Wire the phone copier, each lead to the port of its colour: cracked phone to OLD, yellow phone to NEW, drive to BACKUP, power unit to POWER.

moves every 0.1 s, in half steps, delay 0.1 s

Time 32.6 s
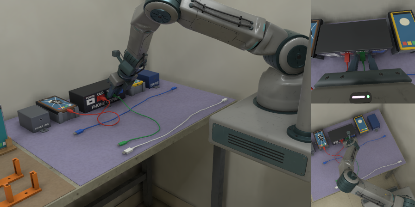C522 R455616569455578543568499573028e506517478

R526448468500484500500e523458473
R526452457500470500500
R524468443499462502500
R520484432499460502512
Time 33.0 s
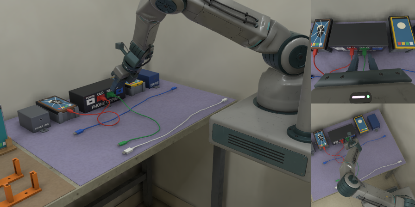C522 R460607562449578536557499582028e511508472

R518496427499460502500e511490472
R514502425499460502500
R514502425499460502500
R514502425499460502500
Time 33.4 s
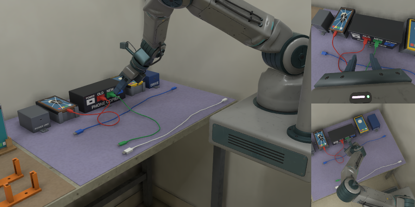C522 R464607544439577517527500596040e514506467

R514502425499460502500e508494482
R514502425499460502500e506496481
R513502427499462502500
R513502427499462502500
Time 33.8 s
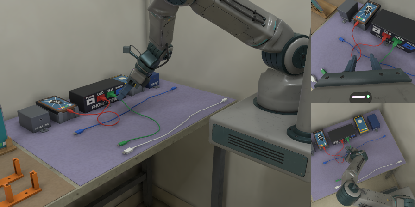C522 R467607530436577501501500600040e516504463

R513502427499460502500
R512502424499460502500e507496485
R512502424499460502500e506500483
R512504424499460502500e506500483
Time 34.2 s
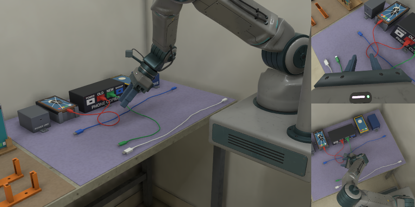C522 R469607514437576482473500596040e517503460

R513508427499460502500e502502486
R513514429499462502500e498508486
R511526432499462502500e490520489
R508538438499460502500e482532492
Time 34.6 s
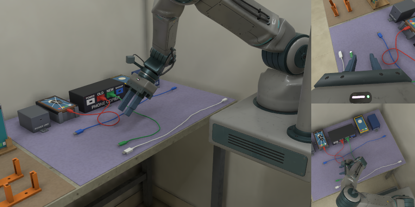C522 R472611497445575462443500582040e517505457

R506542448500464500500e480538495
R506538459500470500500e482534496
R504524476
R503508493500494500500
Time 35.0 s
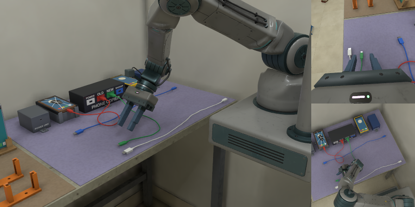C522 R473618488454575452428500569040e514511456

hold
hold
R492512494498508499484
R486524487500516500500
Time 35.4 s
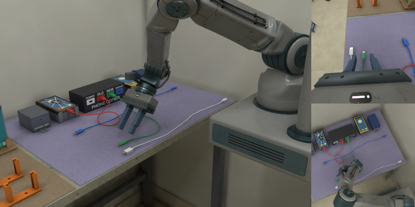C522 R473618488454575452427500569039e513512456

R486532487500518500500
R492532490500516500500
R495528496e493524492
R499520497e493522492
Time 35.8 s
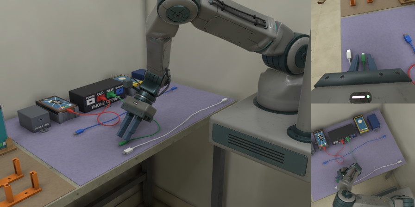C522 R471625485449575457436500577024e512516453

R500512500
R500508500
hold
hold
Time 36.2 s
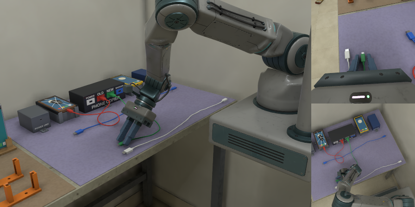C522 R471627485449574457436500577024e511518453

R500502500500500500476
hold
hold
hold
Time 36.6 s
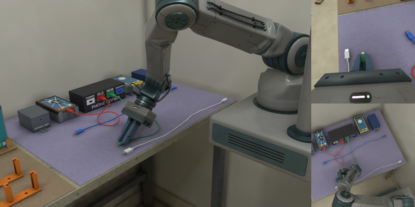C522 R471627485448574457436500577012e511518453

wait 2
R503486508500502500500
R504468515500504500500
R504446524500512500500
R507436532500522500500e532442501
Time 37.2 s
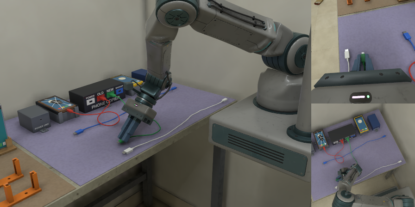C522 R471621488447574460440500580012e514512454

R512436551500528500500e531446505
R515444573500534500500e523454517
R517464593500538500500e507472532
R518484605500538500500e493492541
